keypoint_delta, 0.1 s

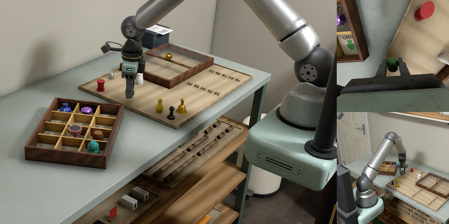R -64 781 1575, 0 100 -1, 7 1 100, 30. Camera 834, 4 47 88, 100 -8 0

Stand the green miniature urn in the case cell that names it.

R487467476502500510500500490
